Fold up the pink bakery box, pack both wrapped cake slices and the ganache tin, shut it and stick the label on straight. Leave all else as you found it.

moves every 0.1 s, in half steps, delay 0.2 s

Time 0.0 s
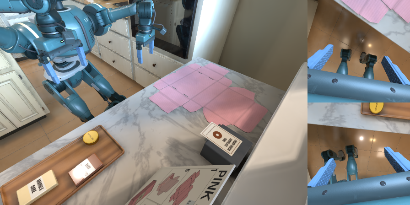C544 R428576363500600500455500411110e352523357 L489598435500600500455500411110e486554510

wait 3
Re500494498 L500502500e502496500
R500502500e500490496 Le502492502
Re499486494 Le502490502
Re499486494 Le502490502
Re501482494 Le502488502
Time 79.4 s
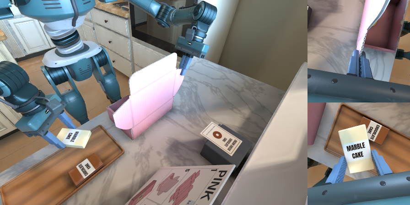C544 R435604318525597495481499402055e346563330 L525586377471591471429500570002e514555461

R592500590502566500500
R598500582502554500500
R602500579502534498500
R598500580
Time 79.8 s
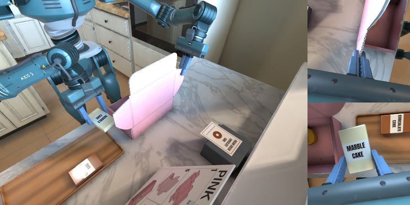C544 R453604338520597484437500422055e369576337 L525586377471591471429500570002e514555461

R596504586
R594504588
R592504590
R590508588
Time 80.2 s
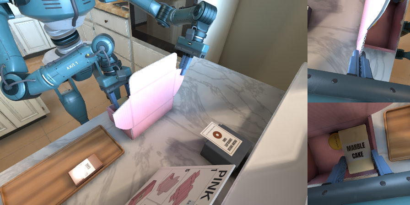C544 R474605355518597482430500429055e393578348 L525586377471591471429500570002e514555461

R583526579
R574552566
R547588536
R521610510
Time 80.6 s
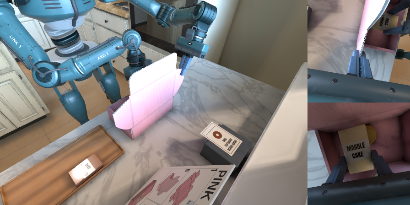C544 R492608373518597482430500428055e411576361 L525586378471591470429500570002e514555461

R504594498502500500500
R502556496
R500524498
hold
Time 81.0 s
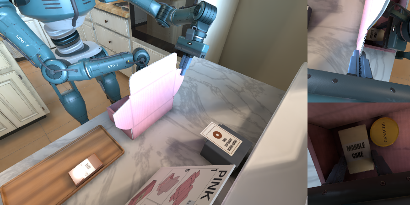C544 R497627376518597482430500428055e413577369 L525586377471591471429500570002e514555461

hold
hold
R498502498500500500507
hold
hold
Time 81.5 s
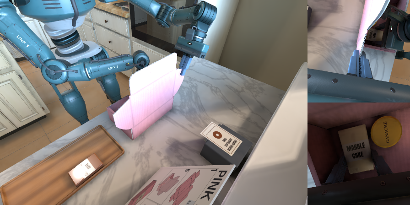C544 R497628376519597482430500428055e413577369 L525586378471591470429500570002e514555461

R502500500
R502496500e503494494
R500474500
R498448500500500500506
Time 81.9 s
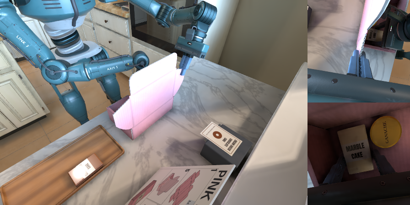C544 R496629375519597482430500428062e413578369 L525586378471591471429500570002e514555461

R495412507
R484390505498498500500
R461398485498486500500
R436422458500470502500
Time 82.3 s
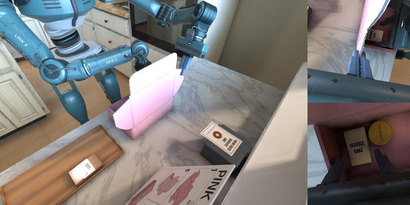C544 R496615376519597482430500428068e414576367 L525586378471591471429500570002e514555461

R415460431500456502500e424506414
R404486418500448502500
R402500412500444502500
R402502412498442502500
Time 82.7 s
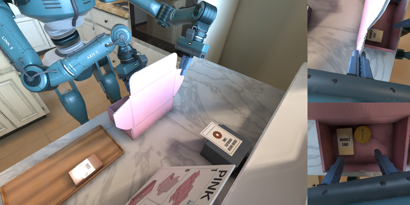C544 R482601366523596487449500414068e406575355 L525586378471591470429500570002e514555461

R402502412498442500500
R404502412500442500500
R409504408500442502500
R419510403500444502500
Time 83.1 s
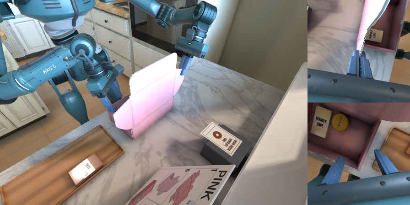C544 R462602348526596496488500401068e381574338 L525586378471591470429500570002e514555461

R438518393500444500500
R455526384500444500500
R467530378498442500500
R469532376498442500500
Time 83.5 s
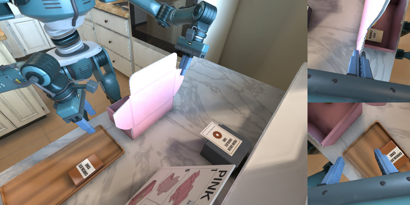C544 R447604327525597508528500404068e361566329 L525586378471591470429500570002e514555461

R469532376498442500500
R472530388498448500500
R484520429498466500500
R494508474
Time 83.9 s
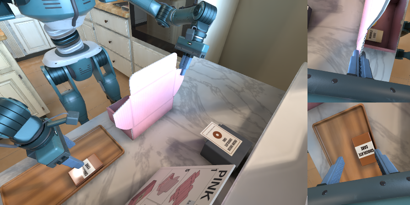C544 R440611301520597517564501423068e361560325 L525586378471591470429500570002e514555461

R500502498498496500500
hold
hold
R505520510500502500500
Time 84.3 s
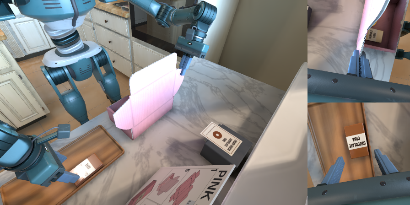C544 R438613295518597519572500431068e364558324 L525586378471591470429500570002e514555461

R510542519
R512556519
R511554515
R509542509
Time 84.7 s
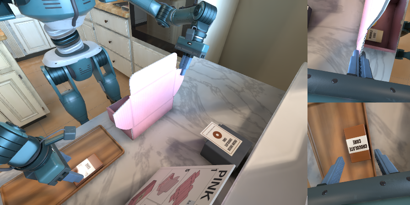C544 R440618297518597519572500430068e365560325 L525586378471591470429500570002e514555461

R505526508
R491510513
R482504520
R483506514
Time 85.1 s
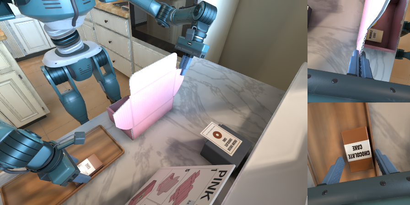C544 R441626300518597519572500430068e367563327 L525586378471591470429500570002e514555461

R493512507
hold
R502504500
hold
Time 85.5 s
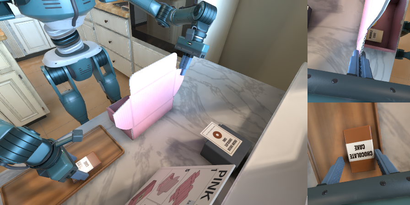C544 R438628302518597518572500430068e363564328 L525586378471591470429500570002e514555461

R500500500
R500500500500500500497
hold
R500500500
R500498500500500500497
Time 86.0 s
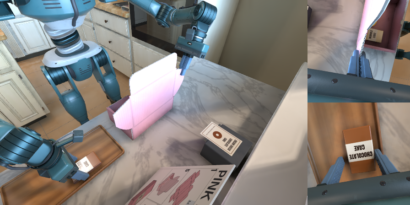C544 R438628302518597519572500430068e363564328 L525586378471591470429500570002e514555461

hold
R500500500500500500497
hold
R500500500500500500497
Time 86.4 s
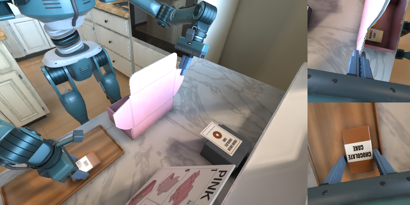C544 R439628302518597519572500430062e364564328 L525586378471591470429500570002e514555461

hold
R500500500500500500497
hold
R500500500500500500497
R500492500
R498456500
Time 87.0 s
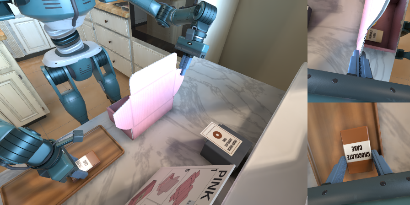C544 R439628302518597519572500430056e364564328 L525586378471591470429500570002e514555461

R498424500
R500438500
R500476502
hold
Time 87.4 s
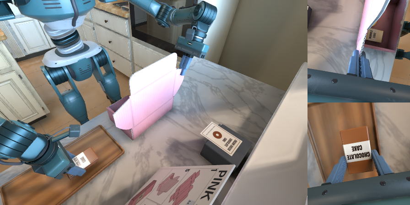C544 R438620302518597518572500430056e362562326 L525586377471591471429500570002e514555461

hold
R508468517500536500500
R516438539500572500500
R522436560500586500500
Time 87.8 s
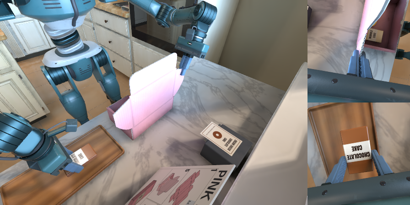C544 R438617302518597518571500430056e361561325 L525586378471591471429500570002e514555461

R525458574502588500500
R528480584502588500500
R530492588502590500500
R532498587502590500500
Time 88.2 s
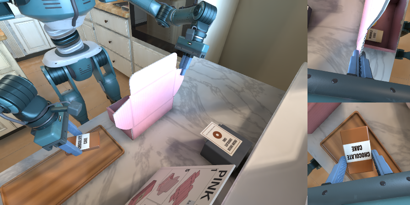C544 R443605313525597505523499403056e356562327 L525586378471591470429500570002e514555461

R534500585502588500500
R545500578502586500500
R558500569502578500500
R570500560502548500500
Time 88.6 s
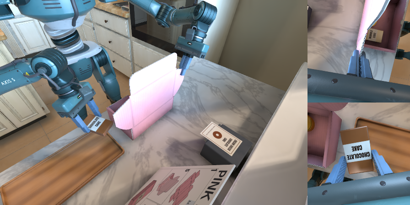C544 R449604331523597489461499408056e364571333 L525586377471591470429500570002e514555461

R573504558
R573508556500502498500
R567518556
R552544541
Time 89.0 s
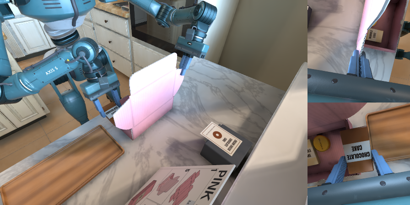C544 R463604345518597482430500429056e384577342 L525586377471591470429500570002e514555461

R532570523500500500500
R517588509e495516516
R508588499e489514511
R502572496
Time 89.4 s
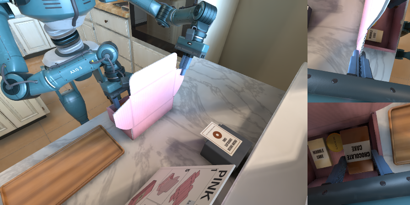C544 R474613354518597482430499429056e393579349 L525586378471591470429500570002e514555461

R500546498
R500520498
R500506500
hold
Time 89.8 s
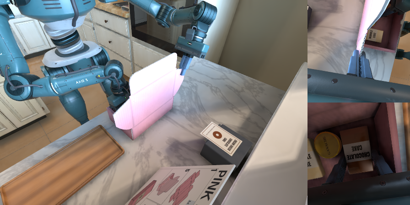C544 R475628354518597482430499429056e391582351 L525586377471591470429500570002e514555461

hold
R500502500500500500507
hold
hold
hold
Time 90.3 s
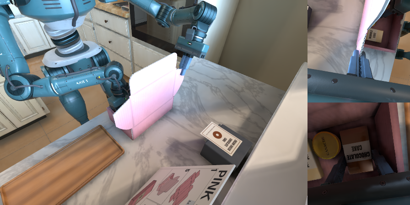C544 R475629354518597481430499429062e391582352 L525586378471591470429500570002e514556461

R500486500
R500462500
R498436500500500500497
R492418505
